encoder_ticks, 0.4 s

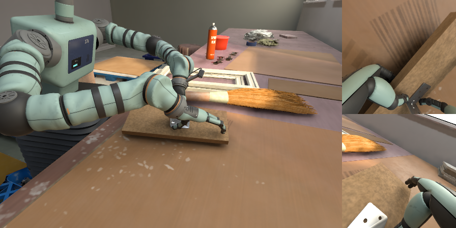R joints 56 69 -35 95 82 -58 60, 648 -282 37, 10 35 -93, 100 -3 9, 81, tips 12 -31 89, 18 110 90, 4 110 91. L joints 96 15 -73 58 -87 56 -57, 577 -215 44, -4 -99 -15, -2 -15 99, 10, tips 12 -29 104, 17 -51 104, 4 -52 105. Torso joints 141. Camera 641 -780 362, -13 87 -48, 99 16 1
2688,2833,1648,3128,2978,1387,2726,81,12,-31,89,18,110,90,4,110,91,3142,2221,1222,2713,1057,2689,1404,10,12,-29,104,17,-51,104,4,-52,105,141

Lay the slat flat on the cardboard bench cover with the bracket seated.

2659,2825,1660,3113,2987,1433,2700,81,13,-31,89,17,110,89,4,110,90,3164,2204,1199,2687,1048,2716,1410,0,13,-49,96,18,-38,100,4,-44,102,141
